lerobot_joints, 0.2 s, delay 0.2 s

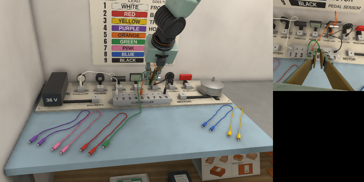R joints -45 46 106 -70 19 113, 720 544 1000, 46 2 -89, -4 -100 -4, 11. Torso joints 252. Base. Camera -120 771 1414, 86 -17 -49, -16 -99 6
{"j1.pos": -45.2, "j2.pos": 46.3, "j3.pos": 106.0, "j4.pos": -69.6, "j5.pos": 19.5, "j6.pos": 113.1, "grip.pos": 6, "t1.pos": 252.1, "forward.pos": 0.0, "left.pos": 0.0, "turn_left.pos": 0.0}

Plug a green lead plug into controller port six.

{"j1.pos": -46.9, "j2.pos": 50.3, "j3.pos": 108.1, "j4.pos": -98.8, "j5.pos": 24.8, "j6.pos": 140.7, "grip.pos": 0, "t1.pos": 252.1, "forward.pos": -0.2, "left.pos": 0.0, "turn_left.pos": 0.0}
